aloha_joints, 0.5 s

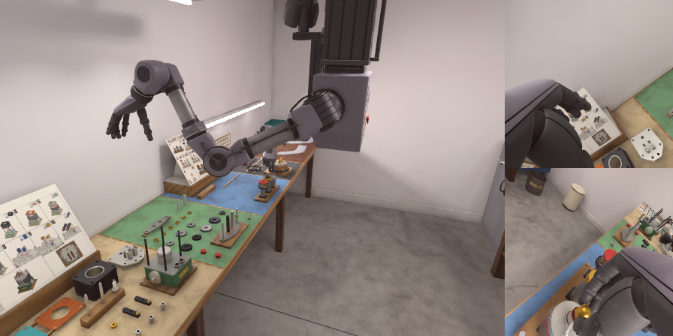R joints 34 35 44 58 -106 -124, 433 -511 950, 0 -1 -100, -21 98 -1, 13, tips 15 31 124, 22 60 125, 5 57 125, -11 40 66, -27 38 59. L joints 56 27 95 28 -114 3, 593 424 1370, 0 0 -100, -100 0 0, 96, tips 15 12 123, 26 -105 124, 5 -106 125, -16 -106 122, -40 -102 103. Torso joints 789. Base. Camera -123 1181 1618, 35 -87 -35, -93 -38 0
[0.983, 0.463, 1.666, 0.481, -1.992, 0.047, 1.00, 0.015, 0.012, 0.123, 0.026, -0.105, 0.124, 0.005, -0.106, 0.125, -0.016, -0.106, 0.122, -0.040, -0.102, 0.103, 0.598, 0.611, 0.760, 1.017, -1.849, -2.170, 0.13, 0.015, 0.031, 0.124, 0.022, 0.060, 0.125, 0.005, 0.057, 0.125, -0.011, 0.040, 0.066, -0.027, 0.038, 0.059, 0.789, 0.000, 0.000, 0.000]

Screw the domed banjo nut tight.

[0.983, 0.463, 1.666, 0.480, -1.992, 0.046, 1.00, 0.015, 0.012, 0.123, 0.026, -0.105, 0.124, 0.005, -0.106, 0.125, -0.016, -0.106, 0.122, -0.040, -0.102, 0.103, 0.025, 0.843, 1.409, 1.382, -1.106, -1.020, 0.00, 0.017, 0.045, 0.121, 0.021, 0.053, 0.123, 0.005, 0.052, 0.123, -0.011, 0.040, 0.060, -0.027, 0.038, 0.055, 0.789, 0.000, 0.000, 0.000]
